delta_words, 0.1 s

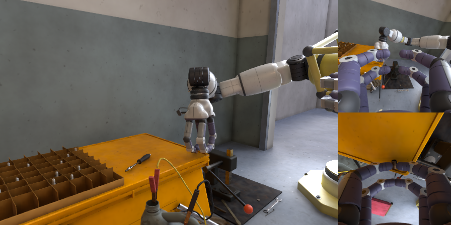R 145 364 995, 4 99 -16, 48 12 87, 9, tips 29 -18 211, 29 17 211, -29 10 210, -29 -9 210. L 486 54 734, -56 7 83, 81 -18 56, 25, tips 29 25 211, 29 -26 211, -29 -26 211, -29 26 211. Camera 675, 0 18 98, 100 -1 0

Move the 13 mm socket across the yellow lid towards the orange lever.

R right 2 down 11 near 1 tipright 1 close 9t500503498i500495498m500496498r500504498 L right 0 close 1t500500500i500501500m500501500r500499500
